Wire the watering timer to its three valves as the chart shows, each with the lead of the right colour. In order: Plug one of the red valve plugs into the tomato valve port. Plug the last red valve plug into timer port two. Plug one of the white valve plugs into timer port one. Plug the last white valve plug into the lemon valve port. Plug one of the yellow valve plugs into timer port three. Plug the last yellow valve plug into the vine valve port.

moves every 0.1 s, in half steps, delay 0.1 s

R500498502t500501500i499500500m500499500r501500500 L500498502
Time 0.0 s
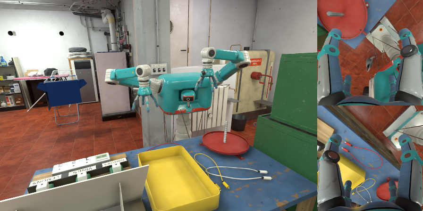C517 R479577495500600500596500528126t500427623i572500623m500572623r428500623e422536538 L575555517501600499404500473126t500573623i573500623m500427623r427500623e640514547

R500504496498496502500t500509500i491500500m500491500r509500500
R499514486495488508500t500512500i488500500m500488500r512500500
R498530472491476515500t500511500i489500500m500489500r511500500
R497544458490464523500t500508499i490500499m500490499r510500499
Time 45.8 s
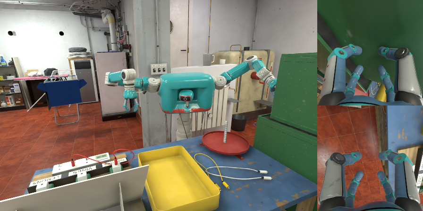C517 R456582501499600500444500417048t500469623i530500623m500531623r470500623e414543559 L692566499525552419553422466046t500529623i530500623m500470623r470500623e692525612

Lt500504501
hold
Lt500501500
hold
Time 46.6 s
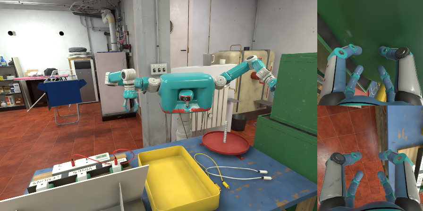C517 R456582501499600500444500417048t500469623i530500623m500531623r470500623e414543559 L692566499526552419553422467047t500530623i530500623m500470623r470500623e692524612

hold
L500498500500500500500t500502501
hold
hold
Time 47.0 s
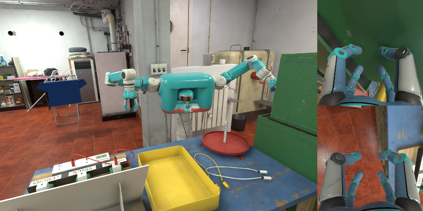C517 R456582501499600500444500417048t500469623i530500623m500531623r470500623e414543559 L692566499526552418553422467046t500530623i530500623m500470623r470500623e692524612

hold
hold
L495498512500500502500t500503501
L488496529502500504500
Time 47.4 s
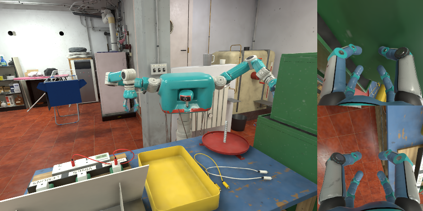C517 R456582501499600500444500417048t500469623i530500623m500531623r470500623e414543559 L692566500525552418553422467048t500531624i530500623m500470623r470500623e691523613

L476492552505496510500t500501500
L463490565507494516500t500498499
L449486568514490525500e455462549
L441482565519486535500e473486544
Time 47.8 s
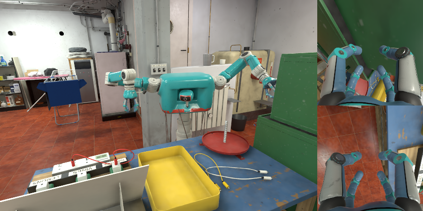C517 R456582501499600500444500417048t500469623i530500623m500531623r470500623e414543559 L684564513522560423564431465048t500531623i530500623m500470623r470500623e683515623

L434478555521482541500e490502531
L431476547525480544500
L425474538530476548500
L424472528534472550500
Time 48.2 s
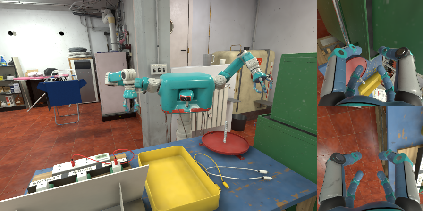C517 R456582501499600500444500417048t500469623i530500623m500531623r470500623e414543559 L668560523511577437587462468047t500531623i530500623m500470623r470500623e682515626

L433474513533472546500
L444478500529474538500e527510430
L463484491522480526500e514500441
L479488486515488517500e499490460
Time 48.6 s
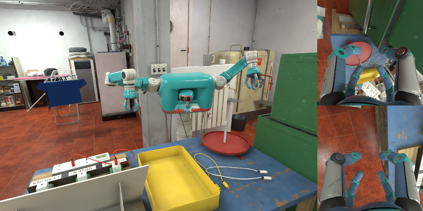C517 R456582501499600500444500417048t500469623i530500623m500531623r470500623e414543559 L655556524496590457598496483047t500531623i530500623m500470623r470500623e687516613

L491492491507494508500e495492480
hold
hold
L500498500
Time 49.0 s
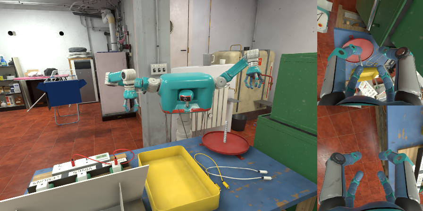C517 R456582501499600500444500417048t500469623i530500623m500531623r470500623e414543559 L654555523495591458599498484047t500531623i530500623m500470623r470500623e686515611

hold
hold
B500500499
B500500495
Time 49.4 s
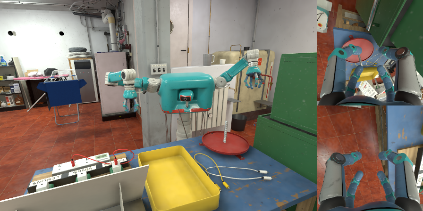C517 R456582501499600500444500417048t500469623i530500623m500531623r470500623e414543559 L654555523495591458599498484047t500531623i530500623m500470623r470500623e686515611

B499500487
B499500475
B499500464
R498498502 L498496500 B498499457
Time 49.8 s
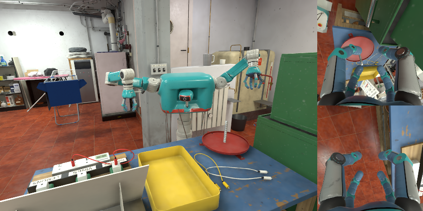C517 R449582509499600500438500422048t500469623i530500623m500531623r470500623e412543567 L648555516492591459597498477047t500531623i530500623m500470623r470500623e687515604

L498498498 B497498449
R498498502 B497497441
B497495436
B497494430
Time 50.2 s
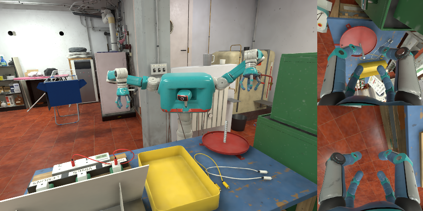C517 R437582526499600500427500432048t500469623i530500623m500531623r470500623e409543592 L636555505486591460593498463047t500531623i530500623m500470623r470500623e686515584

R500498502 L498498498 B496492424
B496491418
B497489413
R498498498 B502501510
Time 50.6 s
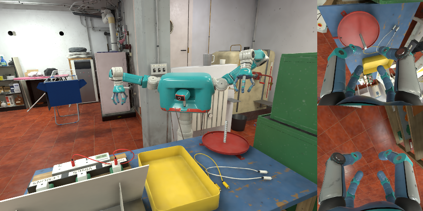C517 R426582547499600500418499442048t500469623i530500623m500530623r470500623e408543614 L619555498480591463587498451047t500531623i530500623m500470623r470500623e681514569

R494500500 B506507534
R509498483 L511508485 B504507530
R504494502 L504502502
hold
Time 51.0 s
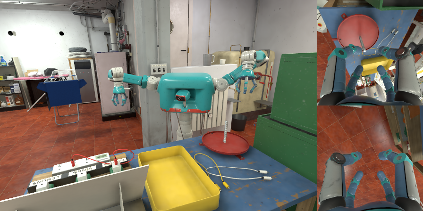C517 R430582537500600500422500437048t500469623i531500623m500530623r470500623e408543604 L626555500483591461590498456047t500530623i530500623m500470623r470500623e682515575

hold
hold
hold
hold
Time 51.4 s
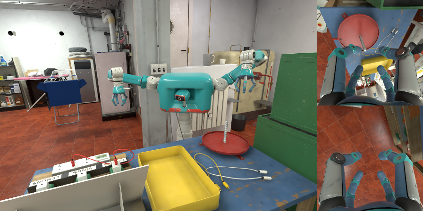C517 R431582535500600500423500437048t500469623i531500623m500530623r470500623e408542603 L627556499483591462590498457047t500530623i530500623m500470623r470500623e682514575

R500496504 L502496504
hold
hold
B500500499
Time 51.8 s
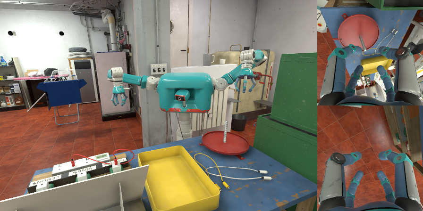C517 R431582535500600500423500436048t500469623i531500623m500530623r470500623e407542602 L627555499483591461590498457047t500530623i530500623m500470623r470500623e682515576

hold
hold
R500498502 L498498500
hold
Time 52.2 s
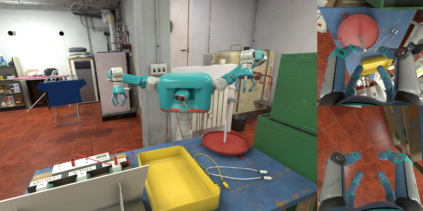C517 R431582535499600500423500436048t500469623i531500623m500530623r470500623e407542602 L627555500484591461590498457047t500530623i530500623m500470623r470500623e682514575

L502498502 B498500499
B499500502
R500496500 B500500506
B500500510
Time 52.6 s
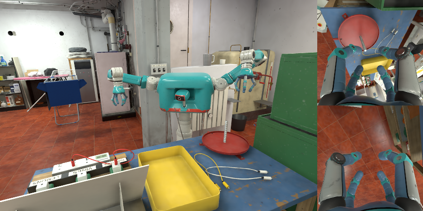C517 R431582535499600500423500436048t500469623i531500623m500530623r470500623e407542602 L628555500484591461591498458047t500530623i530500623m500470623r470500623e683515576

B500500510
R500496504500502500500 B500500498
R500496506500512500500 L498496502
R498498506500524500500 L496498498
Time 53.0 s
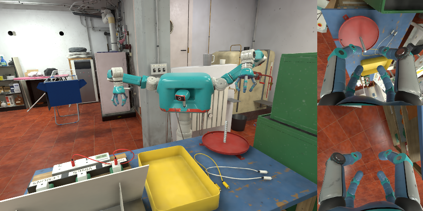C517 R431582534500600500421500438048t500469623i531500623m500530623r470500623e407542601 L628555501484591461591498458047t500530623i530500623m500470623r470500623e682514577

R498498504500540500500
R498498502500554500500
R500498502498564500500 L500498500500502500500
R500498502498570500500
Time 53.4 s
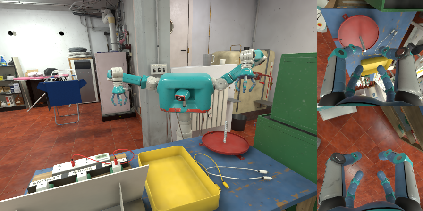C517 R431582534499600500402499480048t500469623i531500623m500530623r470500623e407542602 L628556500484591462590498457047t500530623i530500623m500470623r470500623e682514576

R500496502500574500500 L502496504
R502496500500574500500
R502498498500572500500 L502498502500498500500
R502498500498570500500
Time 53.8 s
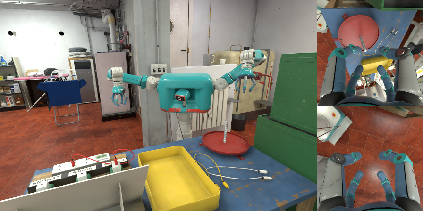C517 R431582534500600501404500528048t500469623i531500623m500530623r470500623e407542602 L628556500484591461591498458047t500530623i530500623m500470623r470500623e682514576

R500498502498564500500
R500496502500554500500
R500496500500540498500
R502498498500524500500 L502498502
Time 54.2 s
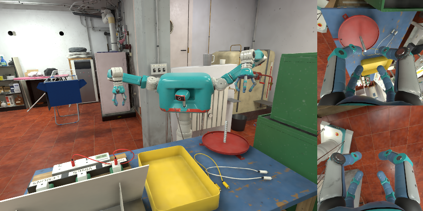C517 R431582534500600500425500566048t500469623i531500623m500530623r470500623e408542602 L628556500484591461591498458047t500530623i530500623m500470623r470500623e682514576

R502498500500512500500
hold
hold
hold
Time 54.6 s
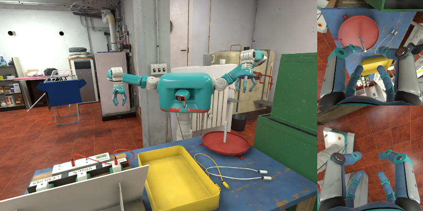C517 R431582534500600500427500568048t500469623i531500623m500530623r470500623e408542602 L628555500484591461591498458047t500530623i530500623m500470623r470500623e683515576

hold
B500500501
B500500507
B499500517
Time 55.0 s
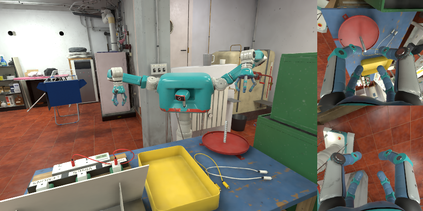C517 R431582534500600500427500568048t500469623i531500623m500530623r470500623e407542601 L628556500484591461591498458047t500530623i530500623m500470623r470500623e683515577

B499500531
R502496502 B499501543
R502498498 L502498502 B498502551
B498502559
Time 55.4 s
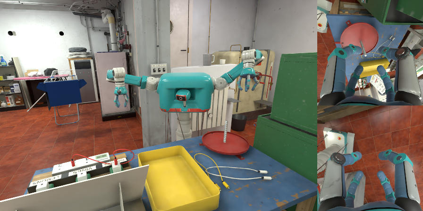C517 R441582519500600500418500558048t500469623i531500623m500530623r470500623e408542586 L641556512489591460595498470047t500530623i530500623m500470623r470500623e685515591

R500498500500498500500 B498504567
B497506572
L502498500 B497507576
B497509580
